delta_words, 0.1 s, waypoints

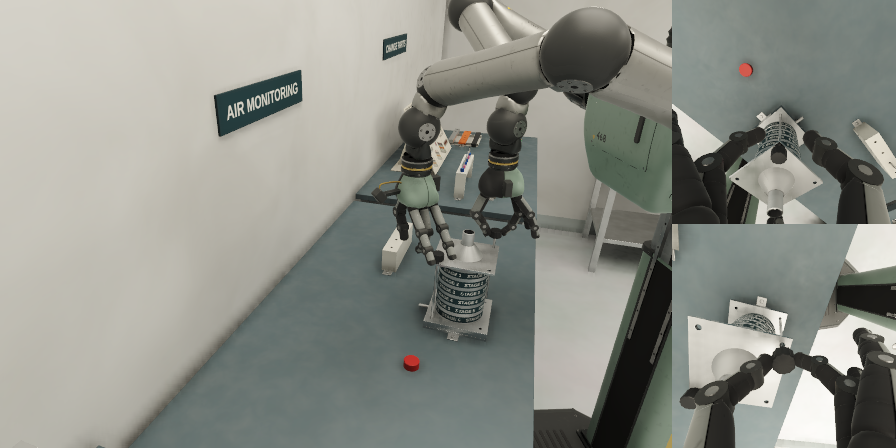R 354 464 938, 5 100 0, 100 -5 -4, 19, tips 0 -20 144, 23 78 145, 0 17 146, -23 78 145. L 152 445 853, 1 100 1, -40 -1 92, 40, tips 0 30 145, 23 -103 129, 0 -28 146, -23 -103 129. Base. Camera 681, 0 43 90, 100 1 0

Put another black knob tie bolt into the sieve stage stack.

R down 11 away 1 tipnear 1 close 15t500516493i500500500m500475489r500500500 L right 0t500500500i500500500m500499500r500500500 B500500500
